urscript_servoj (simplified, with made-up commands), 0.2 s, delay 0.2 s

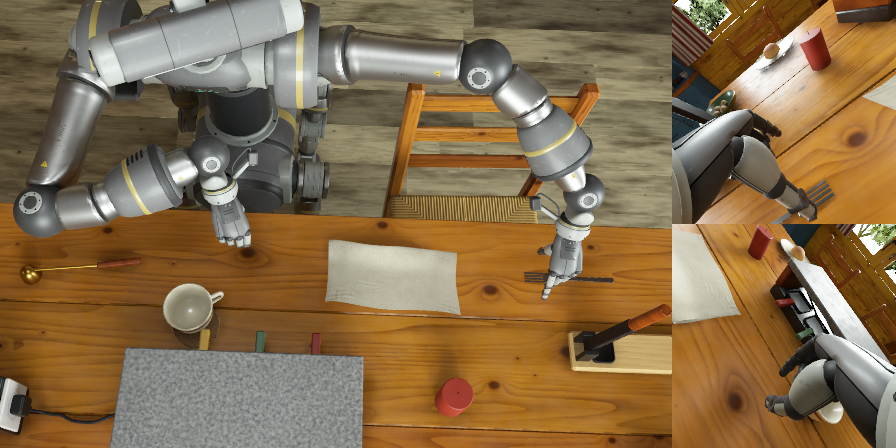R joints 117 16 -84 132 54 -97 87, 510 73 133, -8 -3 -100, 91 40 -9, 16, tips 13 20 104, 13 59 105, 5 37 62, -8 33 55, -18 34 49. L joints 6 114 -34 63 21 44 97, 552 685 82, 1 -11 -99, -100 2 -2, 60, tips 12 10 103, 12 -88 104, 5 -37 62, -8 -34 56, -18 -32 50. Torso joints 113. Camera 1043 248 1384, -41 1 -91, -3 100 2
right: servoj([2.0334, 0.2864, -1.4723, 2.3047, 0.9403, -1.6974, 1.5196])
right: rq_move(205)
right: set_thumb([0.013, 0.020, 0.104])
right: set_index([0.013, 0.059, 0.105])
right: set_middle([0.005, 0.037, 0.062])
right: set_ring([-0.008, 0.033, 0.055])
right: set_little([-0.018, 0.034, 0.049])
left: servoj([0.1090, 1.9859, -0.5990, 1.0910, 0.3639, 0.7756, 1.6859])
left: rq_move(67)
left: set_thumb([0.012, 0.010, 0.103])
left: set_index([0.012, -0.088, 0.104])
left: set_middle([0.005, -0.037, 0.062])
left: set_ring([-0.008, -0.034, 0.056])
left: set_little([-0.018, -0.032, 0.050])
set_torso([0.113])

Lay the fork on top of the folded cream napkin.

right: servoj([2.0333, 0.2872, -1.4720, 2.3056, 0.9402, -1.6973, 1.5195])
right: set_index([0.012, 0.059, 0.105])
right: set_middle([0.005, 0.037, 0.063])
right: set_little([-0.018, 0.034, 0.048])
left: servoj([0.0522, 1.9527, -0.5511, 1.0301, 0.3464, 0.7898, 1.6788])
left: rq_move(111)
left: set_thumb([0.012, -0.002, 0.099])
left: set_index([0.012, -0.079, 0.102])
